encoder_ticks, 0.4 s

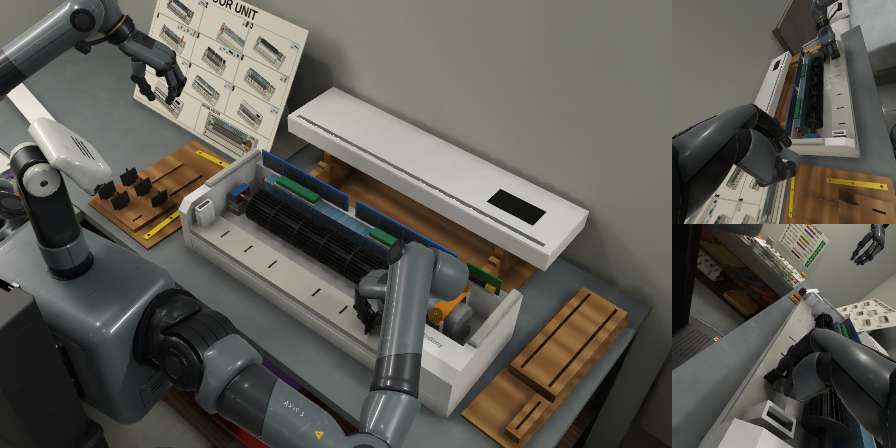R joints -19 76 27 122 121 -84 -61, 388 -342 100, 1 7 -100, 10 99 8, 3, tips 16 37 124, 24 57 125, 6 57 124, -14 43 56. L joints 63 86 -24 110 119 -84 -15, 507 227 334, 2 2 -100, -44 90 1, 22, tips 17 -28 123, 25 -66 125, 6 -67 124, -13 -41 66. Torso joints 554. Base. Camera -378 -718 1165, 62 37 -69, 51 -86 0
1832,2918,2360,3436,3421,1098,1353,3,16,37,124,24,57,125,6,57,124,-14,43,56,2767,3023,1777,3304,3405,1092,1875,22,17,-28,123,25,-66,125,6,-67,124,-13,-41,66,554,0,0,2048

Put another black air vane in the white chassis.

1833,2918,2358,3435,3420,1099,1352,15,16,30,124,24,63,125,6,63,124,-14,40,64,2622,3026,1769,3320,3442,1113,1612,11,17,-28,123,25,-65,124,6,-65,125,-13,-39,67,555,0,0,2048
